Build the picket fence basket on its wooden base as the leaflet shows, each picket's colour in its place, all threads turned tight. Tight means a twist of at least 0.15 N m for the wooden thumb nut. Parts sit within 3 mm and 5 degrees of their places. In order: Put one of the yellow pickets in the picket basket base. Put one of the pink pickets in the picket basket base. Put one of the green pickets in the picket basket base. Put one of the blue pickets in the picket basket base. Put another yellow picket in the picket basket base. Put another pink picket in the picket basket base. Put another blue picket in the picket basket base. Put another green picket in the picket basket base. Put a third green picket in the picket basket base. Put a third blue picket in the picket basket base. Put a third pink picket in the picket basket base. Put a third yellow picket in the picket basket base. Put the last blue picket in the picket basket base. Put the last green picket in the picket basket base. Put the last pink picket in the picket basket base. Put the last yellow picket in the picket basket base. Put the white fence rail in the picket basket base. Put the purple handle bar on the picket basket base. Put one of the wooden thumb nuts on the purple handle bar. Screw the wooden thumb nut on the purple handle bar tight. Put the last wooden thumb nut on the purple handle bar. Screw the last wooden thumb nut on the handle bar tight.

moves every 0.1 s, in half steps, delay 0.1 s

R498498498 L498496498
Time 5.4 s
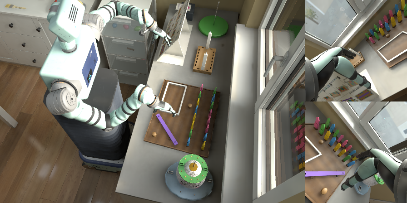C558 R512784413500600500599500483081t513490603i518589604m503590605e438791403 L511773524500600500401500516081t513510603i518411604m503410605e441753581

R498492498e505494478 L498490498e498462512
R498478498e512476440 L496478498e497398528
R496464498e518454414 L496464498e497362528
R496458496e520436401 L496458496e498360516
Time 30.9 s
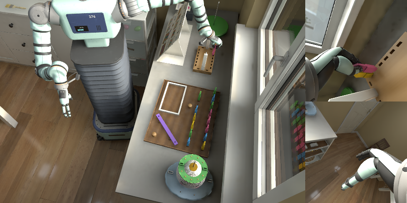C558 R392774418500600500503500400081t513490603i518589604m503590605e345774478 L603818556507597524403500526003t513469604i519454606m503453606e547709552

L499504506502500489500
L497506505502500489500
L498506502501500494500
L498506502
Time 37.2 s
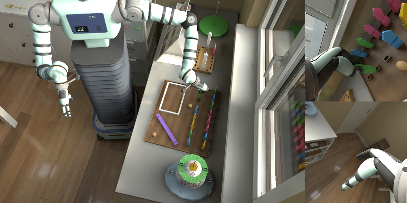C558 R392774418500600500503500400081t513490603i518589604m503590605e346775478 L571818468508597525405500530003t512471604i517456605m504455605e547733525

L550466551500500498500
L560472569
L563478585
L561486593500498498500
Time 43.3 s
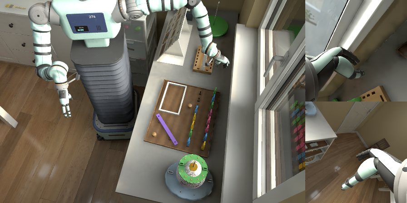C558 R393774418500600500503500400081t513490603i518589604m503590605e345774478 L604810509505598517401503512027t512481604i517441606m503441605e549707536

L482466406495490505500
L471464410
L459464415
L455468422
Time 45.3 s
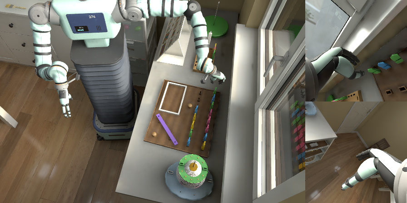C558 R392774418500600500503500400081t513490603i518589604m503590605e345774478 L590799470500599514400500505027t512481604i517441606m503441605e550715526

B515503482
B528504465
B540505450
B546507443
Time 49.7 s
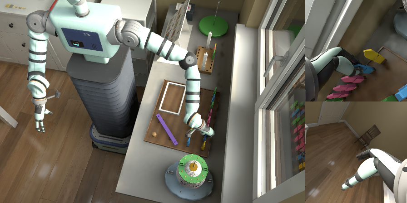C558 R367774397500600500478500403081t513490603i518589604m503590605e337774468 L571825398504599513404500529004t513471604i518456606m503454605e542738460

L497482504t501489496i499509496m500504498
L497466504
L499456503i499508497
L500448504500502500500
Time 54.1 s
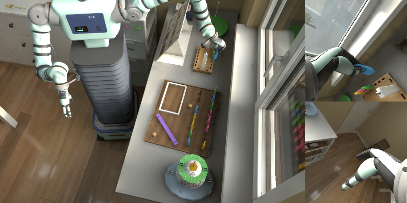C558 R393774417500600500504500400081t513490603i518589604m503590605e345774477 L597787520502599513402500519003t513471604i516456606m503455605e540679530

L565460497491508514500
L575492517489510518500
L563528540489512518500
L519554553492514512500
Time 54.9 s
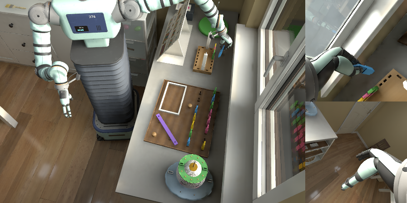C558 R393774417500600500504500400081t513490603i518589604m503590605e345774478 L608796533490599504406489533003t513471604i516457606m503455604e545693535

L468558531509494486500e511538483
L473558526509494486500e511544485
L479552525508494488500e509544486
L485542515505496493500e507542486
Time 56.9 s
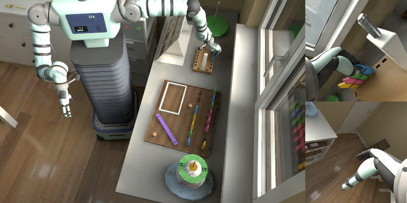C558 R393774417500600500504500400081t513490603i518589604m503590605e345774477 L600822543505599510403502525003t512471604i518457606m503455605e549713529

L498508500
L498504502
hold
L496498501
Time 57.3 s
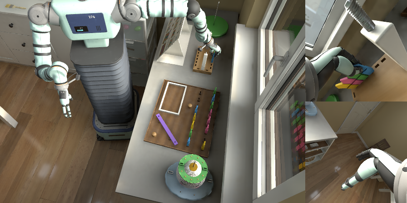C558 R393774417500600500504500400081t513490603i518589604m503590605e345774477 L600824543505599510403502525003t512471604i518457606m503455605e549715528

hold
Lt502490497
Lt501495499i500503499m500501500
L498496502t500501500i500499500m500499500
hold
Lt500502500i500498500m500498500
Lt500502500i500498500m500497500
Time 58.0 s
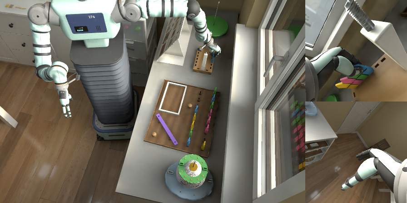C558 R393774417500600500504500400081t513490603i518589604m503590605e345774477 L600824543505599510403502525006t512473605i518455606m503454605e549715528

L498496500t500504500i500496500m500496500
L498482500498500500500t500508500i500487500m500490500
L498464500m500490501
L500450500500500500500t501503500
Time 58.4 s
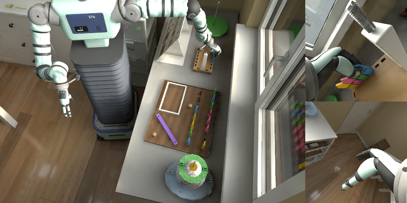C558 R393774417500600500504500400081t513490603i518589604m503590605e345774477 L600822543504599510403502525015t512477605i518450606m503449605e549714529

L502440500
L511426496
L526412489m501499500
L544414475
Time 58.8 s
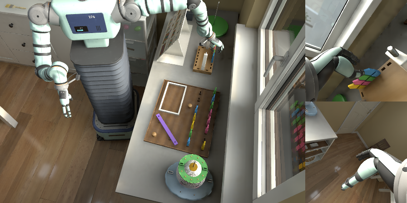C558 R393774417500600500504500400081t513490603i518589604m503590605e345774477 L602810542505599510403502525026t513480605i518441606m503442606e548702532

L559426461
L566438444498496500500
L561448430496492501500
L546454417494492501500
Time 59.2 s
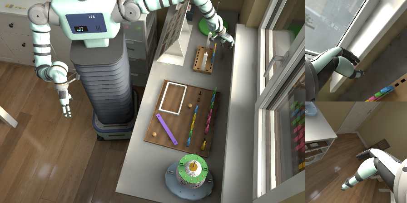C558 R393774417500600500504500400081t513490603i518589604m503590605e345774477 L612795535504599510403502525026t513480605i518441606m504441606e546693534

L530458408494490501500
L503466403496488501500
L476474403496488499500
L457486407494490499500
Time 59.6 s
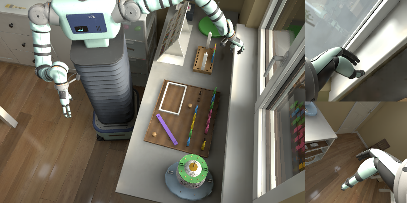C558 R393774417500600500504500400081t513490603i518589604m503590605e345774477 L621786513501600507401500516026t513480605i518441606m504441606e545692532

L438502415494492501500
L428518425496494501500
L422530436
L422542447
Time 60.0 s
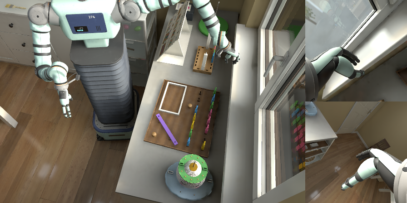C558 R393774417500600500504500400081t513490603i518589604m503590605e345774477 L609786494501600504400501510026t513480605i518441606m504441606e545691531

L427552460
L443548473
L465538487
L481522496
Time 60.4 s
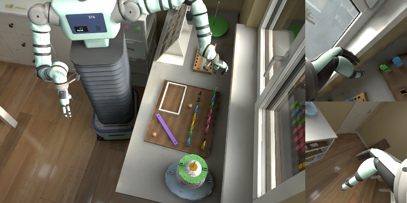C558 R393774417500600500504500400081t513490603i518589604m503590605e345774477 L594797484501600503400501510026t513480605i518441606m504441606e547696527

L492506502
L496498503
hold
hold
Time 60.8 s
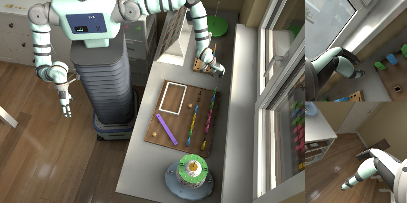C558 R393774417500600500504500400081t513490603i518589604m503590605e345774477 L592800483501600503400501510026t513480605i518441606m504441606e547698526

B505501494
B516504479
B529506462
B539507449
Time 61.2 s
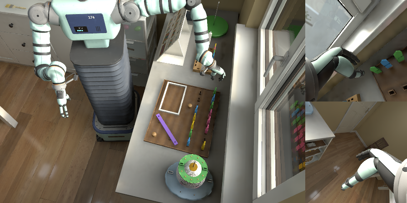C558 R390773417500600499501499400081t513490603i518589604m503590605e345774476 L591799476501600502401501513026t513480605i518441606m504441606e548698519

B544508442
B544509442
B539508450
B528505464
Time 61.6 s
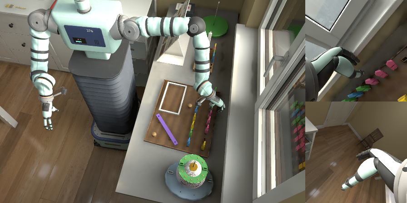C558 R373775399500600501482501402081t513490603i518589604m503590605e340774470 L581801420501600504405500531026t513480605i518441606m504441606e547699478

B514502481
hold
hold
hold
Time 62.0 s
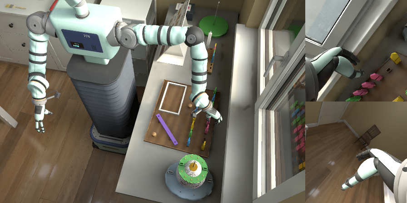C558 R367774398500600500477500403081t513490603i518589604m503590605e337775469 L576800409502600503407501536026t513480605i518441606m504441606e545697462

hold
hold
hold
hold
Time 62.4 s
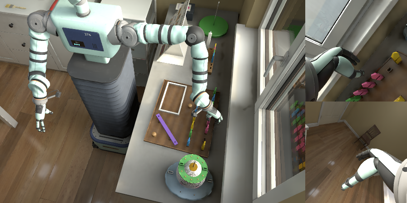C558 R368774397500600500477500403081t513490603i518589604m503590605e337774468 L577800408501600503407500536026t513480605i518441606m504441606e545699462

hold
hold
L493492490
L486490471500498500500
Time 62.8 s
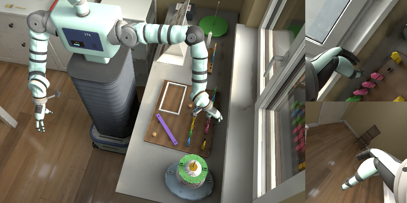C558 R367774398500600500477500403081t513490603i518589604m503590605e337775468 L576800408502600503407501535026t513480605i518441606m504441606e545698462

L477494451498496501500
L470502437496496502500
L469518430496494502500
L470534432496492502500
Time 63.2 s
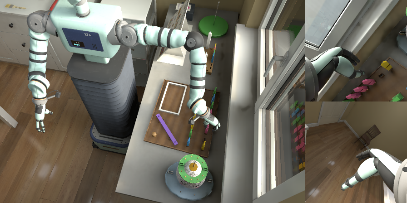C558 R367774397500600500477500403081t513490603i518589604m503590605e337774468 L571800396500600501405500533026t513480605i518441606m504441606e544703458

L477548451
L486556469497498499500
L493548486
L496532497
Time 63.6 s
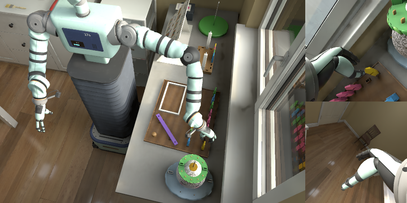C558 R367774397500600500477500403081t513490603i518589604m503590605e337775468 L567812386499600500404499529026t513480605i518441606m504441606e542716448

L497514504
hold
hold
hold
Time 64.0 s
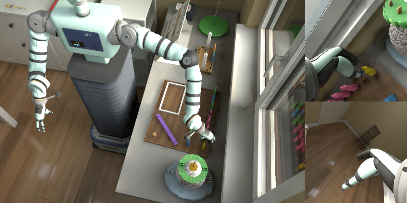C558 R367774397500600500477500403081t513490603i518589604m503590605e337775468 L567815386500600500404500529026t513480605i518441606m504441606e541720447

L498508501t500494500i500507500m500506500
L498520501
L498526501i500508500m500506500
L498528501t500495499i500508499m500506499
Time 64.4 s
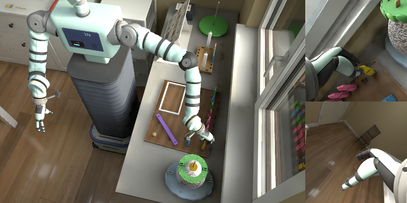C558 R367774397500600500477500403081t513490603i518589604m503590605e337775468 L567819385500600500404500529016t513475605i518447606m504446606e540722446

L499524503t500495500i500508500m500506500
L499516503499500498500i500507500m500506500
L498506501t500496500i500506499m500505500
Lt500501500i500503499m500506500
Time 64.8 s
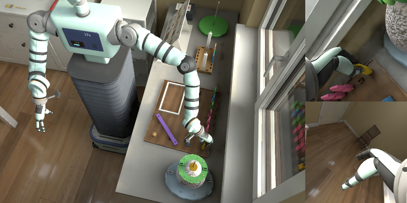C558 R367774397500600500477500403081t513490603i518589604m503590605e337775468 L567824385500600500404500529006t513471605i518454606m504453606e538727445

Lt500496499i499504499m500501499
L499496503t501491497i499506498m500501499
L499498503t501486495i499509497m500501498
Lm500503498
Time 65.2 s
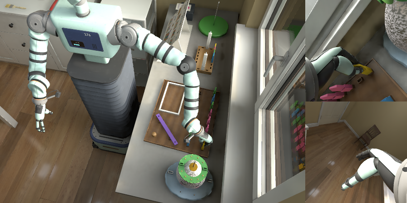C558 R367774397500600500477500403081t513490603i518589604m503590605e337775468 L567825385500600500404500529004t513471605i518456606m504454606e538727444

Lt501488496
L499494503
L499482503
L497470504
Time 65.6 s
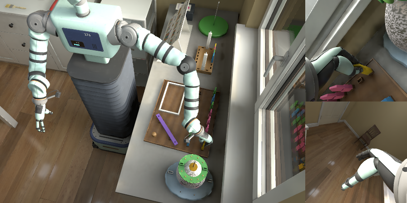C558 R367774397500600500477500403081t513490603i518589604m503590605e337775468 L567824385500600500404500529003t513471604i518456606m504454605e538727445

L496462506
L496454511
L496446518
L497438529
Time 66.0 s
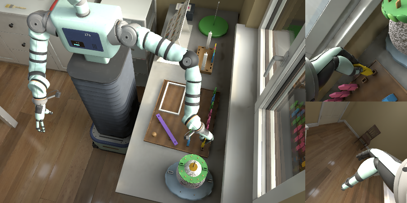C558 R367774397500600500477500403081t513490603i518589604m503590605e337775468 L567816387500600499404501529003t512471604i518457606m504454605e540721447

L500426540
L504418552
L507424566501504502500
L509436580501510502500
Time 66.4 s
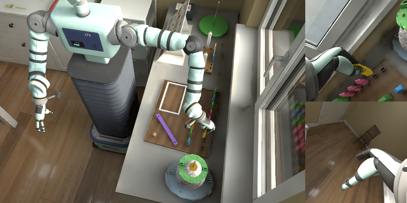C558 R367774397500600500477500403081t513490603i518589604m503590605e337775468 L567800396501600499405501530003t512471604i518457606m504454605e544706455

L510452591503514501500
L511466597503518501500
L508476601501516502500
L506482600501512502500e487450545
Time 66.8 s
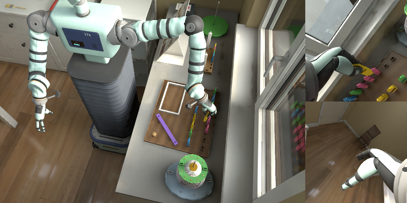C558 R367774397500600500477500403081t513490603i518589604m503590605e337774468 L570792413501600500408501539003t512471604i518457606m504454605e544689467

L504486597
L500492589t503488497
L499498570500500500500
L498500546
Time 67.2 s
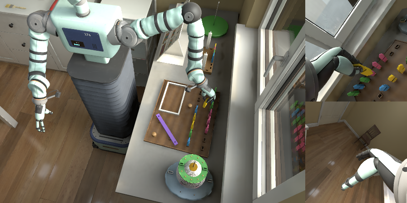C558 R367774397500600500477500403081t513490603i518589604m503590605e337775468 L571789435500600499410500544003t513471605i518457606m504454605e541679476

L499500521
L499498507
hold
hold
